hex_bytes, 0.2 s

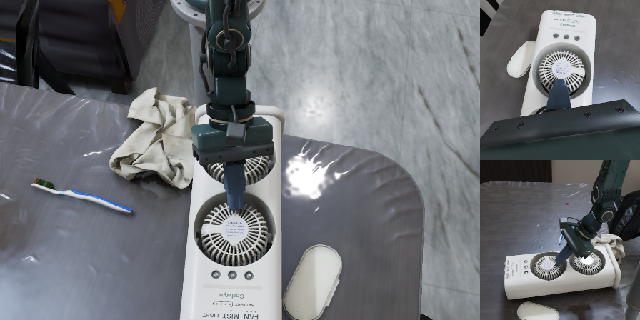R 2 749 409, 5 80 -59, -95 -14 -27, 0. Camera 853, 1 84 54, 100 -1 0

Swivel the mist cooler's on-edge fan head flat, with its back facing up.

7E17F680A800800800FF3
